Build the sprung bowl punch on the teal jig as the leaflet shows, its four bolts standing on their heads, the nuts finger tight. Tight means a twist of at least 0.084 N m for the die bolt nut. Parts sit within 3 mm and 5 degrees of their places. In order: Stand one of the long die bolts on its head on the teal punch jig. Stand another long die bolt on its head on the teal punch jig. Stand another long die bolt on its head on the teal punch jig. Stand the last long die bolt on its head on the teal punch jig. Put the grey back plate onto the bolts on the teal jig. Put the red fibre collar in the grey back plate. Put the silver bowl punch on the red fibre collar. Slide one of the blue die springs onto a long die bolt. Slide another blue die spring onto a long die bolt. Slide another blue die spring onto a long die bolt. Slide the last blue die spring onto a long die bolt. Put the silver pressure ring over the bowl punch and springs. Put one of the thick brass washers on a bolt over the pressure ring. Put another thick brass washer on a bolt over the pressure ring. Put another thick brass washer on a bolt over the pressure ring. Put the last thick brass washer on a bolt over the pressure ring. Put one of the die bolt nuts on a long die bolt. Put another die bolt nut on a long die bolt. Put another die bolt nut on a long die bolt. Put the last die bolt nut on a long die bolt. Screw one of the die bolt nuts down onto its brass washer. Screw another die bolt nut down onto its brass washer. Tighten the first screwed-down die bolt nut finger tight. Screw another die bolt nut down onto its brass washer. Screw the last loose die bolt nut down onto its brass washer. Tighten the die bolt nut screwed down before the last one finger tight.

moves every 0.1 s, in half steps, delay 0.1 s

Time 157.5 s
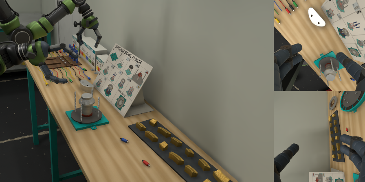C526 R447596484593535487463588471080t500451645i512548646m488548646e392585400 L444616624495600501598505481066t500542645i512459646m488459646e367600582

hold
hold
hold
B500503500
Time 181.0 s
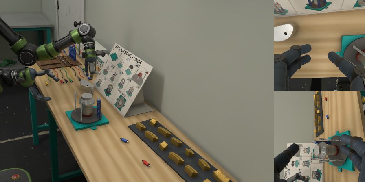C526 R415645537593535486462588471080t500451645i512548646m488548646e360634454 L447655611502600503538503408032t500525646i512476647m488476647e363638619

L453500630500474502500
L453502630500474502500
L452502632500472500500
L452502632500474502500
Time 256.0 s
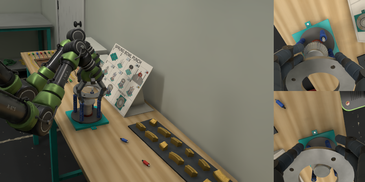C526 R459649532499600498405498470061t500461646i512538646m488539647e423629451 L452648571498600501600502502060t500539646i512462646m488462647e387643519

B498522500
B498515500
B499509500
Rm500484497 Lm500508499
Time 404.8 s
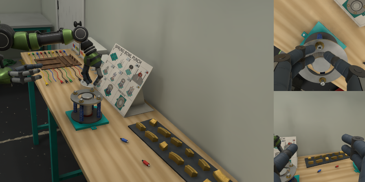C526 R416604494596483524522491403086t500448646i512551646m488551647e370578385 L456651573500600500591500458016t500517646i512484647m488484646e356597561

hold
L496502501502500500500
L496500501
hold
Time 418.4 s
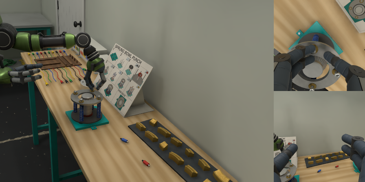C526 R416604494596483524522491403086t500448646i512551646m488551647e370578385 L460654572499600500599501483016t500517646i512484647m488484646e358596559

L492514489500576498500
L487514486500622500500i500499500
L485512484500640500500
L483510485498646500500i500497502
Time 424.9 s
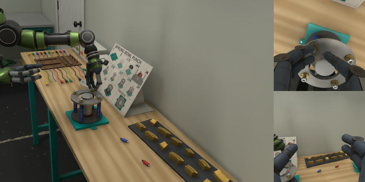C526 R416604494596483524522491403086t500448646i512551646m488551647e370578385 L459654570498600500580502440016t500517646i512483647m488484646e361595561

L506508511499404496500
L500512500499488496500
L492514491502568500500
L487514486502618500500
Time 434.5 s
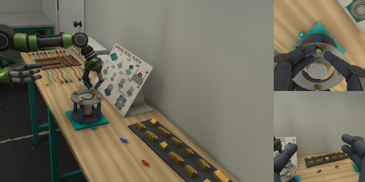C526 R416604494596483524522491403086t500448646i512551646m488551647e370578385 L458655573499600500598501480016t500517646i512484647m488484646e357597559

L503512483500580500500
L491508483500622500500
L487506484498638498500
L483506485498644498500i500503499m500498501
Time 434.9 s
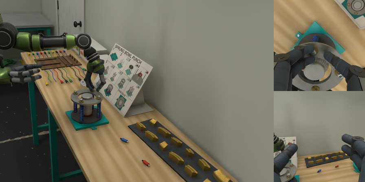C526 R416604494596483524522491403086t500448646i512551646m488551647e370578385 L459656570499600502582502443016t500517646i512482647m488486645e362593562

L482504489496646499500m500497502
L478504492496646501500i500504499
L477502496496644501500m500495503
L476498500496644501500
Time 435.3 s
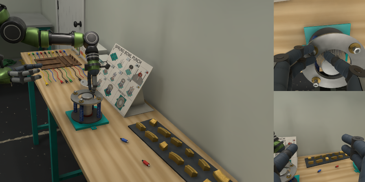C526 R416604494596483524522491403086t500448646i512551646m488551647e369578385 L457656569500600502512502401016t500517646i512482647m488487645e374584565

L482492499496602501500i500505499m500494503
L493488497496514501500m500494503
L505488495498430500500m500494502
L512490498498380500500i500503500m500496501
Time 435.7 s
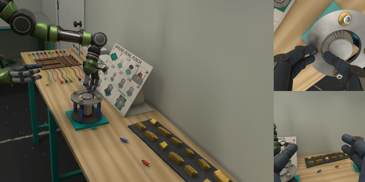C526 R416605494596483524522491403086t500448646i512551646m488551647e370578385 L455655569500600501470501405016t500517646i512485646m488483648e377582566

L514492500498362500500i500499500
L513496504498358500500
L514498508500358498500m500503499
L512500510500358498500i500498500m500504498
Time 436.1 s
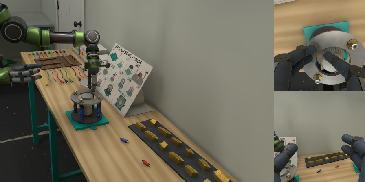C526 R416604494596483524522491403086t500448646i512551646m488551647e370578385 L458654569499600501547501412017t500517646i512485646m488480648e366591563

L510500512500360498500
L509504515500362498500
L504508513501396496500
L500512502502478498500
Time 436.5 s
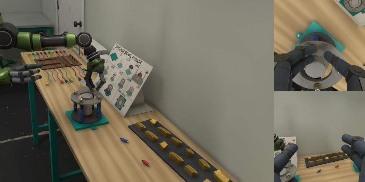C526 R416604494596483524522491403086t500448646i512551646m488551647e370578385 L460655571499600500596501474016t500517646i512484646m488484647e359596559

L493512493502562500500
L487512486500616500500i500500501
L485512486498638500500i500499502
L483510487498644500500
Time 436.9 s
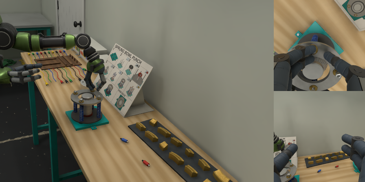C526 R416604494596483524522491403086t500448646i512551646m488551647e369578385 L460656570499600501585501447015t500517646i512485645m488484647e362594561

L482510489498646500500i500498503
L478510492496646501500i500497504
L477508494496646501500i500496504
L475504498496646503500i500495504
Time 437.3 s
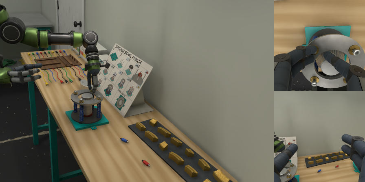C526 R416604494596483524522491403086t500448646i512551646m488551647e369578385 L457656569501600502518502402015t500517646i512487645m488484647e373585565

L477500498494618503500i500494504
L489494496495536505500i500494504
L501494494496448503500i500494503
L509496494498388502500
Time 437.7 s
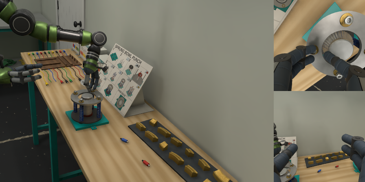C526 R416605494596483524522491403086t500448646i512551646m488551647e369578385 L456655569501600501468501405016t500517646i512484648m488484647e378581566

L512496498498364500500i500498500
L513494502498360498500i500502498
L513496506498358498500i500503498
L512498510498358498500
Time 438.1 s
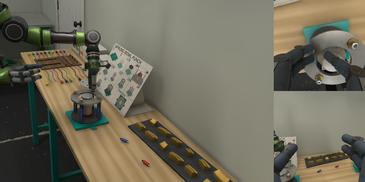C526 R416604494596483524522491403086t500448646i512551646m488551647e370578385 L458655569499600501543502410017t500517646i512482648m488484647e366591563

L510500512500358498500
L509504515500360498500
L506508513501384496500
L501510504499462496500
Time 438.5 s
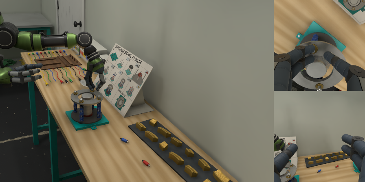C526 R416604494596483524522491403086t500448646i512551646m488551647e370578385 L460655571498600500596502471016t500517646i512483647m488484647e359596559

L495514493500546498500i500501500
L487514486500608500500
L485514484500634500500
L483512485498644500500i500498502
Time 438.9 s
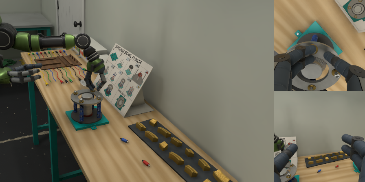C526 R416604494596483524522491403086t500448646i512551646m488551647e369578385 L460655570499600501587501451015t500517646i512486645m488484647e361594561

L482510487498646500500
L480510489496648501500i500497503
L477508494496646501500i500496503
L475504498496646503500
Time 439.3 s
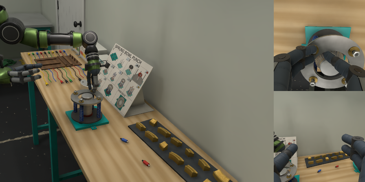C526 R416604494596483524522491403086t500448646i512551646m488551647e369578385 L457656569501600502522502402015t500517646i512486645m488484647e372586565

L476500500494630503500i500495503
L487494496495554505500
L499492492494464503500i500495503
L509492492496396503500i500496503
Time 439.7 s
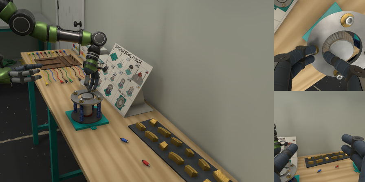C526 R416605494596483524522491403086t500448646i512551646m488551647e369578385 L455655569501600501465501406016t500517646i512484647m488484647e378580566

L511494496498368500500i500498501
L513494502498360498500i500502499
L511498506498358498500i500503498
L512498510498358498500
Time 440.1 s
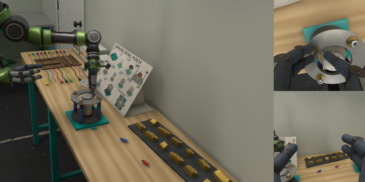C526 R416604494596483524522491403086t500448646i512551646m488551647e370578385 L458655569499600501539501408017t500517646i512482648m488484646e366590563

L512500512500358498500
L511502514500360498500
L507508515502372498500
L501510506500444498500
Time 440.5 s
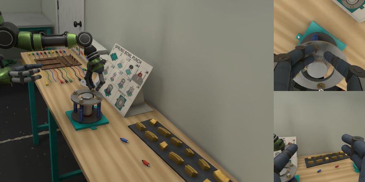C526 R416604494596483524522491403086t500448646i512551646m488551647e370578385 L460655571499600500594501467016t500517646i512484647m488484646e359596559

L497512494500530498500
L490514488500600500500
L485512486500632500500
L483512485500642500500
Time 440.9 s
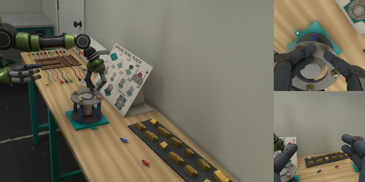C526 R416604494596483524522491403086t500448646i512551646m488551647e369578385 L460656571499600501589501454015t500517646i512486645m488484646e361594561

L482510487498646500500i500497503
L480510489496646501500i500496503
L476508492496646501500
L475506496494646503500i500495504
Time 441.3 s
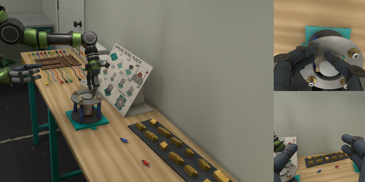C526 R416604494596483524522491403086t500448646i512551646m488551647e369578385 L458656569501600502526502403015t500517646i512487645m488484646e371586565

L474500500496644503500i500494504
L478498500495610505500
Li500494504
hold
